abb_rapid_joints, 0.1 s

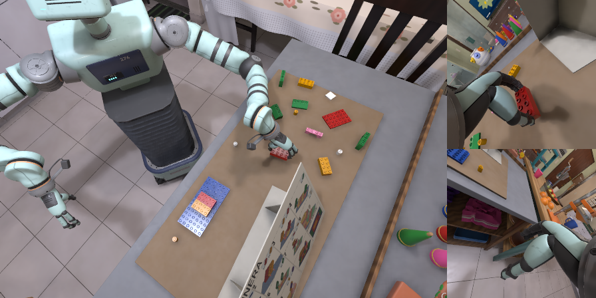R joints 79 89 -67 121 79 -70 82, 543 -289 90, 0 0 -100, 100 0 0, 76, tips 12 -5 104, 17 84 105, 4 84 105. L joints 53 59 -19 91 72 -121 111, 613 424 66, -1 0 -100, -62 -78 1, 57, tips 5 -6 104, 19 -74 105, 4 -76 105. Torso joints 147. Base. Camera 877 150 819, -43 11 -90, 37 93 -6
T_ROB_R: MoveAbsJ [79.1,88.7,-67.1,120.8,79.3,-69.7,82.1], vmax, fine, tool0;
T_ROB_R: g_MoveTo 76.4;
T_ROB_R: Set_thumb [12.4,-5.1,104.3];
T_ROB_R: Set_index [17.3,83.9,105.3];
T_ROB_R: Set_middle [3.5,84.0,105.1];
T_ROB_L: MoveAbsJ [52.5,58.5,-19.0,90.7,71.7,-121.3,111.2], vmax, fine, tool0;
T_ROB_L: g_MoveTo 56.6;
T_ROB_L: Set_thumb [5.0,-5.8,103.8];
T_ROB_L: Set_index [18.7,-73.8,105.2];
T_ROB_L: Set_middle [4.3,-76.2,104.9];
Set_torso [146.9];
Set_base [0.0,0.0,0.0];

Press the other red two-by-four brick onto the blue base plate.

T_ROB_R: g_MoveTo 76.6;
T_ROB_R: Set_thumb [12.4,-5.3,104.2];
T_ROB_R: Set_index [17.4,84.2,105.3];
T_ROB_R: Set_middle [3.4,84.3,105.1];
T_ROB_L: MoveAbsJ [53.3,57.9,-19.4,90.9,72.1,-122.6,112.4], vmax, fine, tool0;
T_ROB_L: g_MoveTo 42.1;
T_ROB_L: Set_thumb [13.7,-52.9,88.7];
T_ROB_L: Set_index [17.2,-41.8,98.2];
T_ROB_L: Set_middle [3.7,-57.6,101.8];
